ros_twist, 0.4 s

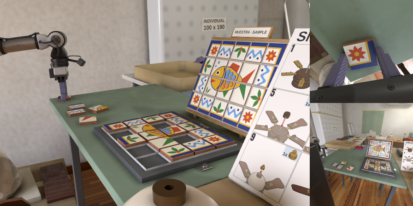R 590 211 17, -1 -1 -100, -41 -91 1, 51. Base. Camera 181 -928 285, 59 77 -26, 79 -62 -4

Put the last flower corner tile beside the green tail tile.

twist: {linear: {x: 0.000, y: -0.004, z: 0.038}, angular: {x: 0.00, y: 0.00, z: 0.00}}
gripper: {position: 0.045}
cmd_vel: {linear: {x: 0.000, y: 0.000}, angular: {z: 0.000}}
